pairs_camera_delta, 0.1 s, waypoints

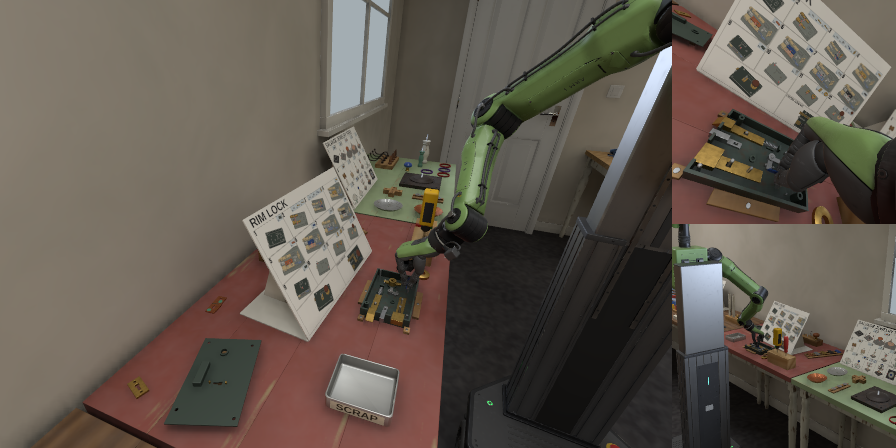R 183 148 818, -2 88 47, -84 -27 46, 0, tips 15 38 125, 17 50 125, 7 45 64, -10 43 57. Base. Camera 550, 3 -89 -45

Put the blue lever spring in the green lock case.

position x=+0 y=+12 z=+9 rotation rx=-0.2 ry=-0.1 rz=-0.9 thumb thumb_x=+2 thumb_y=+11 thumb_z=-3 index index_x=+1 index_y=-5 index_z=-2 middle middle_x=+0 middle_y=+0 middle_z=+0 ring ring_x=+0 ring_y=+0 ring_z=+0 | base forward=+0 left=+0 turn_left=+0.0
